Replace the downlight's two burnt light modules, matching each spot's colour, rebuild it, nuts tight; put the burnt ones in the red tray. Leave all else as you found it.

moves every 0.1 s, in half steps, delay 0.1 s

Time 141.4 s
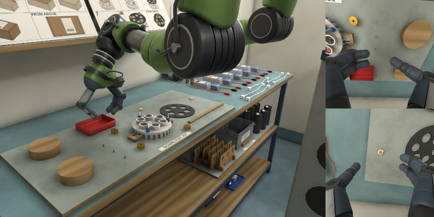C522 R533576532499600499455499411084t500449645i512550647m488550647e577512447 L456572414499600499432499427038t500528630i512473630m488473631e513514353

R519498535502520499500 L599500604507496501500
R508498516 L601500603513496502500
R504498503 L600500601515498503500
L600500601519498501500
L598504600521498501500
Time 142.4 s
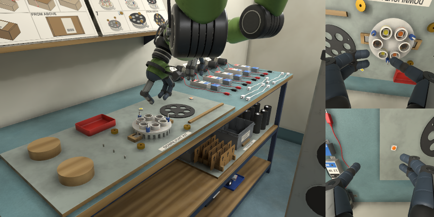C522 R537576541500600500442500419084t500449645i512550647m488550647e573510454 L493578454497599510435506425038t500528630i512473630m488473631e513510376

L501544502484500495500
hold
L500506496
hold
hold
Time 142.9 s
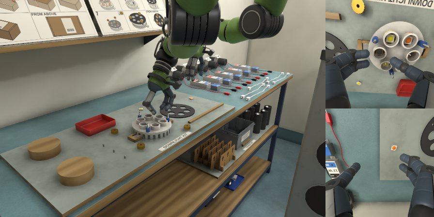C522 R537576541500600500442500419084t500449645i512550647m488550647e573510454 L494587455500600499435500424038t500528630i512473630m488473631e512506386

hold
hold
hold
R498498496 L498498496
hold
hold
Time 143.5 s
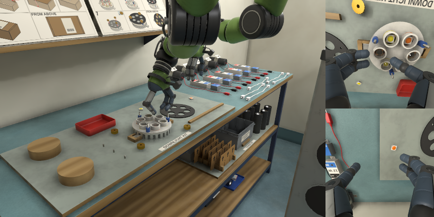C522 R537576541500600500442499419084t500449645i512550647m488550647e573510454 L494587455500600500435500424038t500528630i512473630m488473631e512506386

hold
hold
L499516498
L499532498
L499540498501500502500
L498536496
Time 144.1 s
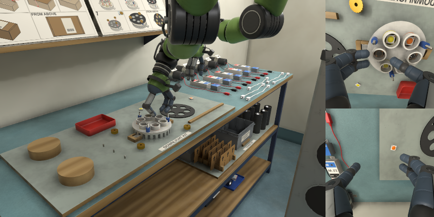C522 R537576540500600500442500419084t500449645i512550647m488550647e573510454 L494590455500600500435500424038t500528630i512473630m488473631e512506387

L501522497
L501510497
L501502497502500499500
Lt500495500i500504500m500504500
Li500505500m500505500
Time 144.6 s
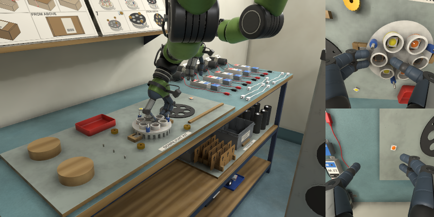C522 R537576541500600500442500419084t500449645i512550647m488550647e573510454 L494594455500600500435500424038t500528630i512473630m488473631e512505389

Lt500495500m500505500
Lt500495500i500505500m500505500
Lt500495500i500505500m500505500
Lt500498499i500501500m500501500
Lt500497498i500502499m500502499
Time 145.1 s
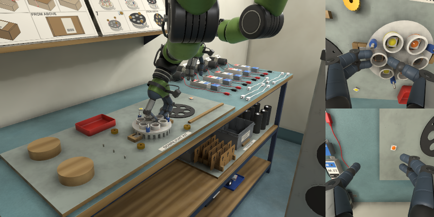C522 R537576541500600500442499419084t500449645i512550647m488550647e573510454 L493594455500600500435500424026t500522630i512479631m488479631e512505389

Lt500495496i500503498m500503498
hold
Lt500494497i500505498m500505498
Lt500495498
hold
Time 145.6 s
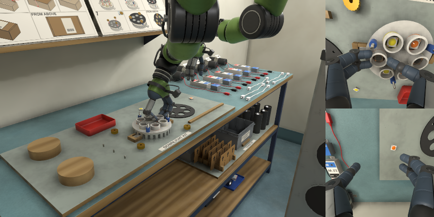C522 R537576541500600500442500419084t500449645i512550647m488550647e573510454 L493594455500600500435500424025t500521628i512478630m488479630e512505389

hold
L501490497
L501478497
L499462498500502500500
L499454503500508500500
L492458520500534500500
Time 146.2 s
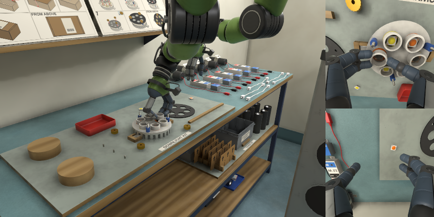C522 R537576541500600500442499419084t500449645i512550647m488550647e573510454 L493592455500600500435500424025t500521628i512479630m488479630e512506388

L487470540500566500500
L481484559500594500500
L480492569501610502500
L478496575501616502500
L477500573501616502500
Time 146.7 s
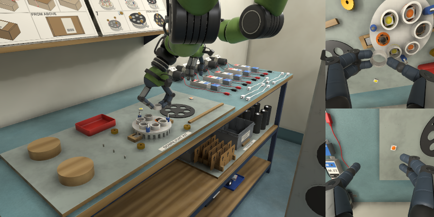C522 R537576541500600500442500419084t500449645i512550647m488550647e573510454 L491586464501600500409501460025t500521628i512479630m488479630e512505388

L478522566501604502500
L482546552501584502500
L488566533503554501500
L495572516503528501500t500496499i500505498
L499562503
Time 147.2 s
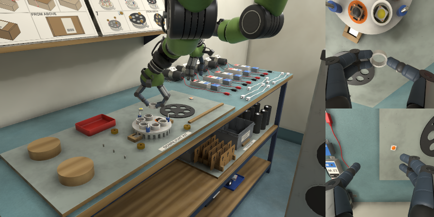C522 R537576540500600500442500419084t500449645i512550647m488550647e573510454 L487592477500600499403500526025t500521628i512479630m488479630e511503393

L502546499t500497499i500504498m500503498
L501526497t500499500i500501500m500501500
Lt500500499i500499500m500499500
Lt500502499i500497500m500497500
Lt500503499i500496500m500496500
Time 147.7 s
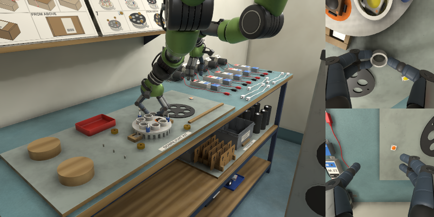C522 R537576541500600500442500419084t500449645i512550647m488550647e573510454 L487601478500600500405500530026t500522629i512478630m488479631e511499399

Lt500504500i500495500m500495500
Lt500505500m500495500
Lt500504501
hold
hold
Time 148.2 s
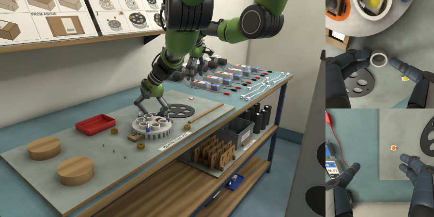C522 R537576541500600500442499419084t500449645i512550647m488550647e573510454 L487601478500600500405500530038t500528629i512473631m488473631e510499399

hold
L501478497t500495500i500505500m500505500
L500456496500498500500
L502426490500490500500i500505500m500505500
L507414478500474500500t500499500i500501500m500501500
L514428459501444497500t500497499i500502499m500502499
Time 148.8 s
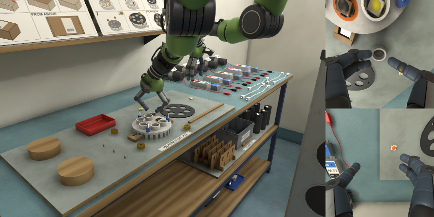C522 R537576541500600499442499419084t500449645i512550647m488550647e573510454 L487592477500600500403500525029t500524629i512478630m488477631e511503392

L519454438500412496500t500499500i500501500m500501500
L524480424500390496500t500497499i500502499m500502499
L524494420500380496500t500496498i500504499m500504499
L525498422500382496500t500499500i500501500m500501500
L523500427498390496500t500501501i500500501m500500501
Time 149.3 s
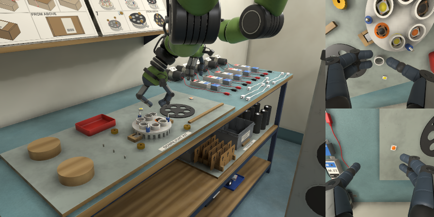C522 R537576541500600499442499419084t500449645i512550647m488550647e573510454 L491586465502600502407503465023t500520628i512480630m488480630e512506388

L517508442499414498500
L510514459499442498500
L506514477499468498500
L502508487
hold
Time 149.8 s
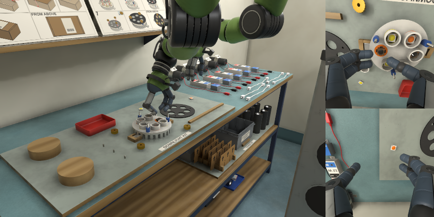C522 R537576540500600500442500419084t500449645i512550647m488550647e573510454 L494588456502600503435504424026t500522629i512479631m488479631e512507385

hold
hold
L501502497
L501506497
L501510497
L501512497
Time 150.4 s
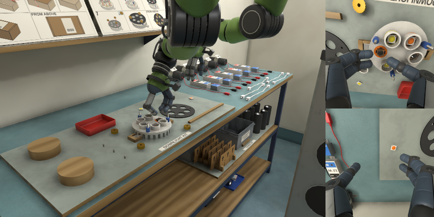C522 R537576541500600500442500419084t500449645i512550647m488550647e573510454 L494589456502600503435504424026t500522629i512479631m488479631e512507385

L501512497
L501512497
L501512497
L499512498
L499512498
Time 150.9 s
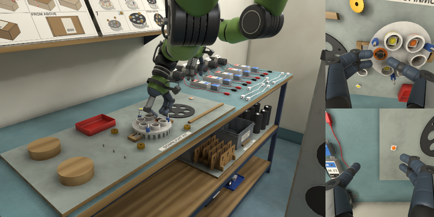C522 R537576541500600500442500419084t500449645i512550647m488550647e573510454 L494592456502600503435504424026t500522629i512479631m488479631e512506386

L499512498
L501512497
L501512497
L501512497
L501512497
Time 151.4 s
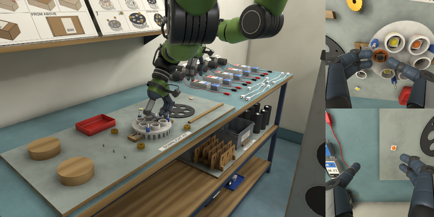C522 R537576541500600500442500419084t500449645i512550647m488550647e573510454 L494594456502600503435504424026t500522629i512479631m488479631e511506387

L501510497
L501498497
L501496497500500500500t500501502
hold
Lt500501502
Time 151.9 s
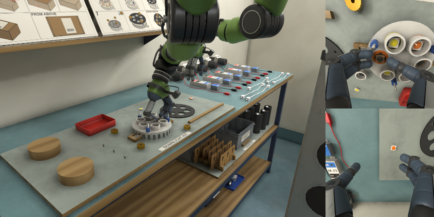C522 R537576540500600500442500419084t500449645i512550647m488550647e573510454 L494595456502600503435503424025t500521629i512479631m488479631e511505388

hold
Lt500501501
Lt500495500i500505500m500505500
Lt500494500
Li500505500m500505500
Lt500494500i500505500m500505500
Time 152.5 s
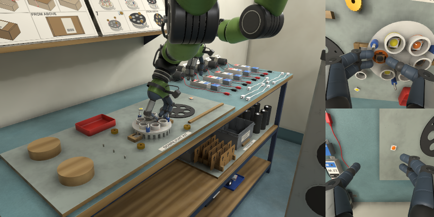C522 R537576540500600500442500419084t500449645i512550647m488550647e573510454 L494595456502600503435503424019t500519630i512482631m488482631e511505388

Lt500495500i500505500m500505500
Lt500495500i500505500m500505500
Lt500499500i500501500m500501500
Lt500497498i500502498m500502498
Lt500496497i500503498m500503498
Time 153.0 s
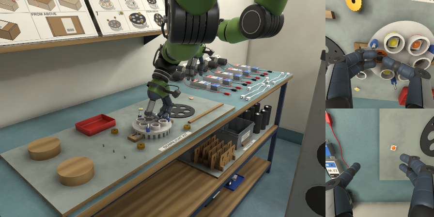C522 R537576540500600500442500419084t500449645i512550647m488550647e573510454 L494595456502600503435503424011t500514630i512486631m488486631e511505388

Lt500495497
Li500504498m500504498
hold
hold
Lt500494497i500505498m500505498
hold
Lt500493496i500506497m500506497
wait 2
L501490497
L501478497
L501460497
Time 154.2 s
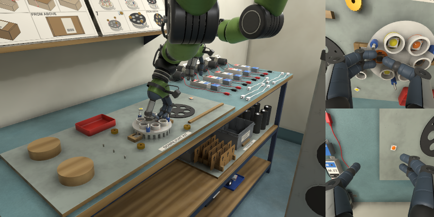C522 R537576541500600500442500419084t500449645i512550647m488550647e573510454 L494595456502600503435503424010t500514630i512486631m488486631e511505388

L496446497501494502500
L480442497507468501500
L462448497516436501500
L444466496524406499500
L432484495529388499500
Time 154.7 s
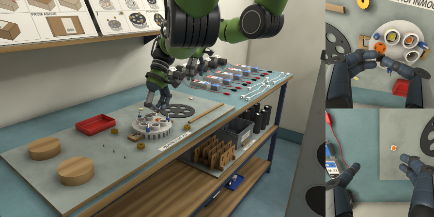C522 R537576540500600500442499419084t500449645i512550647m488550647e573510454 L492585456501600506446506416008t500512629i512487630m488487630e511507384

L425494494527378495500
L425498494524374490500
L423498495513372486500
L422498498501372481500
L421498501491372478500
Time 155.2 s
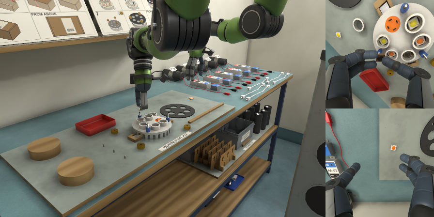C522 R537576540500600500442500419084t500449645i512550647m488550647e573510454 L475583456492597521535522409008t500512629i512487630m488487630e502507381

L421498501483374477500
L421496501480374479500
L423496500482372482500
L422496498486372487500
L424498497494372492500
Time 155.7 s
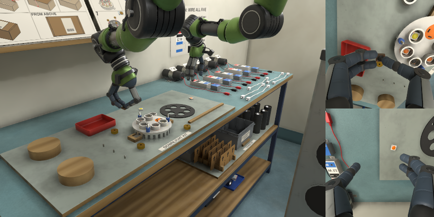C522 R537576541500600500442500419084t500449645i512550647m488550647e573510454 L461583456494600505592507462008t500512629i512487630m488487630e491502389

L424496497498372496500
L426498496502372499500
L424498497503372501500
L424500497501374502500
L428510497501382502500
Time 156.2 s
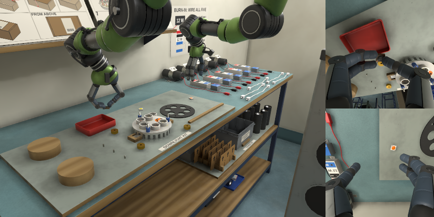C522 R537576540500600500442500419084t500449645i512550647m488550647e573510454 L445583456497600498587503549008t500512629i512487630m488487630e485501385

L440524498501396502500
L459540499501428502500
L478546498
L492536497
hold
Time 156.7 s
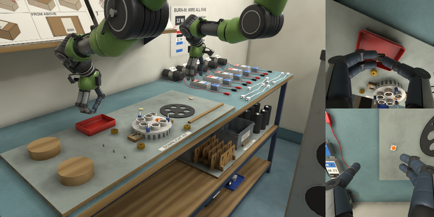C522 R537576540500600500442500419084t500449645i512550647m488550647e573510454 L434588456500600496540504592008t500512629i512487630m488487630e483502383

hold
hold
hold
hold
L504514498
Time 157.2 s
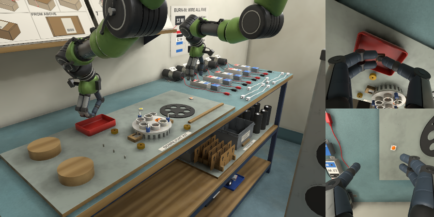C522 R537576540500600500442500419084t500449645i512550647m488550647e573510454 L434591456499600496539504592008t500512629i512487630m488487630e483501383

L504530495503500501500
L506540495
L504540495
L504532495
L503526496t500495498i500504499m500503499
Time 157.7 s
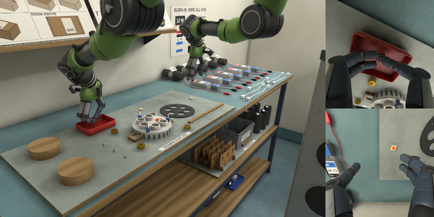C522 R537576540500600500442500419084t500449645i512550647m488550647e573510454 L434597455498600497539503592008t500512629i512487630m488487630e481500385

Lt500498499i500501499m500501499
L501506497t500501500i500499500m500499500
Lt500503500i500498500m500498500
Lt500504500i500496500m500496500
Lt500504500i500497500m500497500
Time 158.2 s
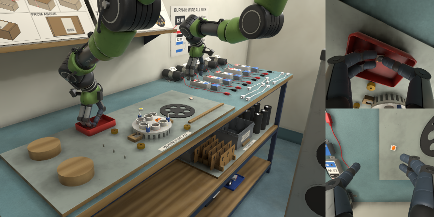C522 R537576540500600500442500419084t500449645i512550647m488550647e573510454 L435600455498600498539503592010t500513629i512486630m488486630e479498387

hold
Lt500502500
L502498499
hold
hold
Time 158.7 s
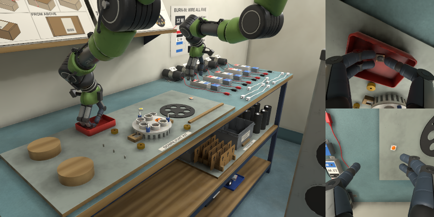C522 R537576540500600500442500419084t500449645i512550647m488550647e573510454 L435600455498600497539503592017t500517629i512484630m488484630e479498387

hold
Li500499500m500499500
Lt500501500
hold
L503496496t500501501
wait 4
L501480497t500508500i500491500m500491500
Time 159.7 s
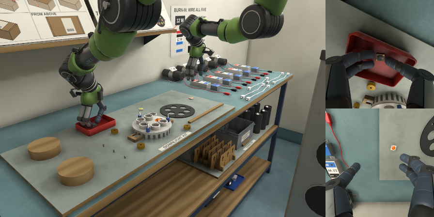C522 R537576540500600500442500419084t500449645i512550647m488550647e573510454 L435600455498600497539503592019t500519630i512483630m488483630e480499386

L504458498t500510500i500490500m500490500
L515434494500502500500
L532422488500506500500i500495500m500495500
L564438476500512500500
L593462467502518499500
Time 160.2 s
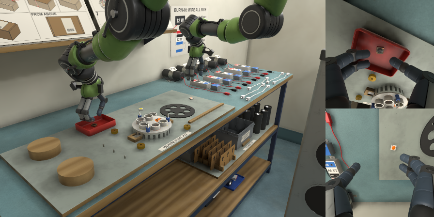C522 R537576540500600500442500419084t500449645i512550647m488550647e573510454 L436592455498600498540503592038t500528630i512474631m488473630e485503381

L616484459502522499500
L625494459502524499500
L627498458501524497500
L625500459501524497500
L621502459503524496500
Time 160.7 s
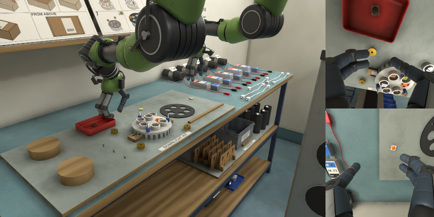C522 R537576540500600500442500419084t500449645i512550647m488550647e573510454 L458587448498600499552502585039t500529630i512473631m488473630e501511367

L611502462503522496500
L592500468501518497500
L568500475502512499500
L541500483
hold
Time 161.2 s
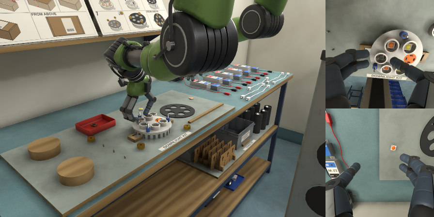C522 R537576540500600500442500419084t500449645i512550647m488550647e573510454 L479587441499600500564500577039t500529630i512473631m488473630e511514355

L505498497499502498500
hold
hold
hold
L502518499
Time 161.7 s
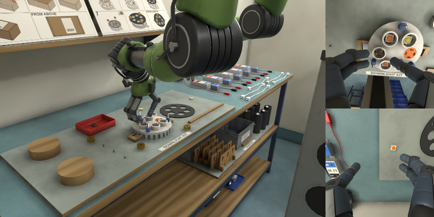C522 R537576540500600500442500419084t500449645i512550647m488550647e573510454 L481587440500600500565500576039t500529630i512473631m488473630e512514354

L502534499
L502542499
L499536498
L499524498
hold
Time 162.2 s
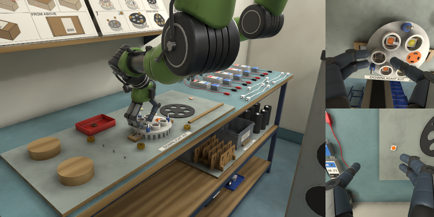C522 R537576540500600500442500419084t500449645i512550647m488550647e573510454 L481593441500600500565500576039t500529630i512473631m488473630e511514355

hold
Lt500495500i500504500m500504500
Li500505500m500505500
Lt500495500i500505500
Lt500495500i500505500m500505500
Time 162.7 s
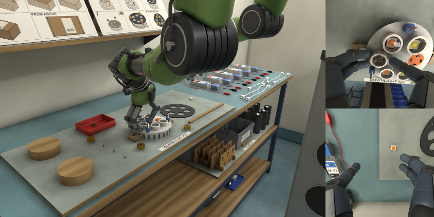C522 R537576540500600500442500419084t500449645i512550647m488550647e573510454 L481594441500600500565500576033t500525630i512475631m488475630e511513355

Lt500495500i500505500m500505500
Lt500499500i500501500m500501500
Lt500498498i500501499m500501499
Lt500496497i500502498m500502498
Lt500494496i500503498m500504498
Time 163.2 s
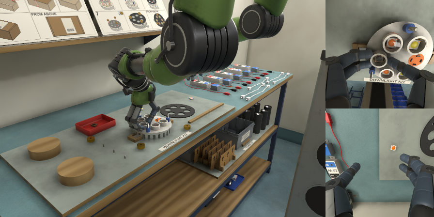C522 R537576540500600500442500419084t500449645i512550647m488550647e573510454 L481594441500600500565500576027t500522630i512479631m488478631e511513355

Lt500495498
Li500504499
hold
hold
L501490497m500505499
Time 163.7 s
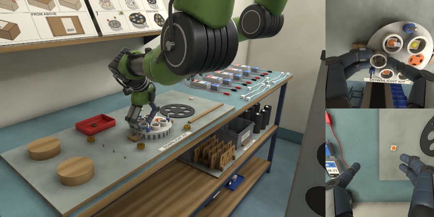C522 R537576540500600500442500419084t500449645i512550647m488550647e573510454 L481595441500600500565500576025t500521629i512479630m488478630e511513355

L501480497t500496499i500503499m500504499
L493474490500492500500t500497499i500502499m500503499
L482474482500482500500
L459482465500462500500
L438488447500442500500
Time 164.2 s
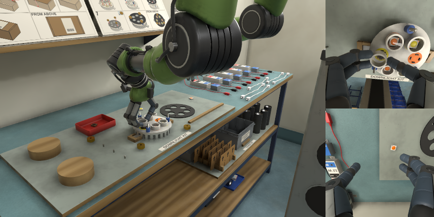C522 R537576540500600500442500419084t500449645i512550647m488550647e573510454 L480591439500600500561500579025t500521629i512479630m488478630e512514354

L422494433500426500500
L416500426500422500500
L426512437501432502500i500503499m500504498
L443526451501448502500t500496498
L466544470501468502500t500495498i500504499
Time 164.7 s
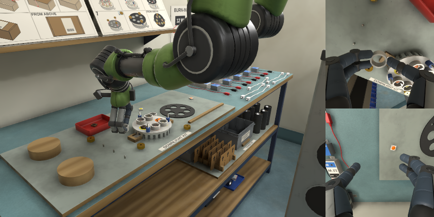C522 R537576540500600500442500419084t500449645i512550647m488550647e573510454 L465591427501600500518500598025t500521629i512479630m488479630e517514347

L485552485m500504499
L495550496
L501540497t500496499i500503499m500503499
L501524497t500499500i500501500m500501500
L501512497t500501500i500499500m500499500
